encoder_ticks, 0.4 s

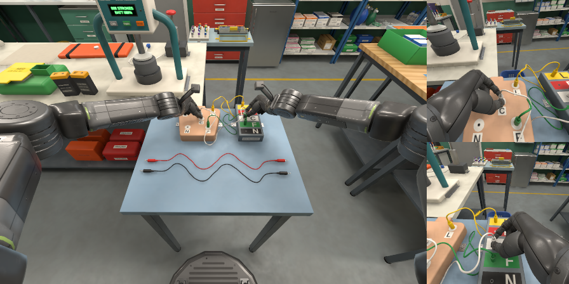R joints 87 37 -107 79 -126 28 -84, 644 -139 69, 16 54 -83, 96 -27 0, 0, tips 16 36 124, 18 56 125, 7 45 63, -10 43 56, -22 42 51. L joints 84 28 -104 79 43 -36 107, 640 56 68, 17 -52 -84, -97 -26 -4, 0, tips 15 -37 125, 16 -59 126, 6 -46 62, -10 -43 56, -22 -42 51. Torso joints 349. Base. Head 0 49. Camera 75 -1 557, 65 0 -76, 0 -100 0
3034,2470,828,2950,618,2367,1091,0,16,36,124,18,56,125,7,45,63,-10,43,56,-22,42,51,3006,2366,867,2950,2537,1639,3260,0,15,-37,125,16,-59,126,6,-46,62,-10,-43,56,-22,-42,51,349,0,0,2048,2048,2607

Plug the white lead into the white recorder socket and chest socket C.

3036,2468,829,2952,618,2372,1094,2,16,34,124,18,57,125,7,45,64,-10,44,56,-21,42,51,3011,2367,869,2952,2544,1635,3255,2,15,-36,125,16,-60,126,6,-46,62,-10,-43,56,-22,-42,52,349,0,0,2048,2047,2605
